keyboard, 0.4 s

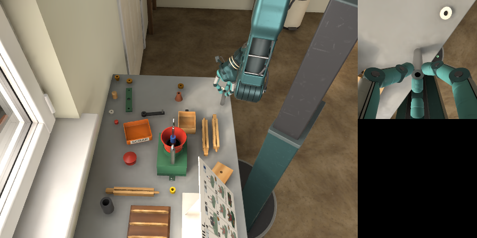R 234 950 940, 0 100 0, 100 0 -3, 14, tips 0 -15 152, 14 8 152, -12 7 153. Base. Camera 1042, 2 78 63, 100 -3 0

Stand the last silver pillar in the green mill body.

> a6 r23 s1 q1 x14
